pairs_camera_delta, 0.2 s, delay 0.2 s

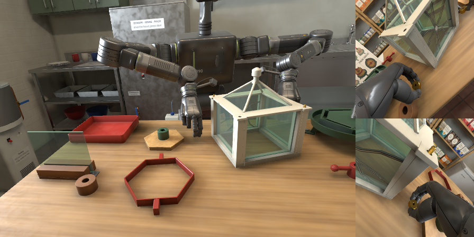R 72 52 807, 6 92 39, 7 39 -92, 19, tips 16 29 124, 24 63 126, 6 63 125, -10 43 56, -22 42 51. L 427 -12 855, 7 91 40, 31 -40 86, 19, tips 15 -30 124, 24 -63 125, 6 -63 125, -10 -43 56, -22 -42 51. Base. Camera 399, -7 -92 -39

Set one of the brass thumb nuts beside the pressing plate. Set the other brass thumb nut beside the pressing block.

R: position x=+0 y=+10 z=+5 rotation rx=+0.0 ry=+0.6 rz=-0.1 grip=-15 thumb thumb_x=+1 thumb_y=+12 thumb_z=-3 index index_x=-1 index_y=-8 index_z=-2 middle middle_x=+0 middle_y=-5 middle_z=-1 ring ring_x=+0 ring_y=+0 ring_z=+0 little little_x=+0 little_y=+0 little_z=+0 | L: position x=+2 y=+23 z=+9 rotation rx=+0.1 ry=+3.6 rz=+2.0 grip=-15 thumb thumb_x=+2 thumb_y=-16 thumb_z=-5 index index_x=-1 index_y=+9 index_z=-3 middle middle_x=+0 middle_y=+8 middle_z=-3 ring ring_x=+0 ring_y=+0 ring_z=+0 little little_x=+0 little_y=+0 little_z=+0 | base forward=+0 left=+0 turn_left=+0.0
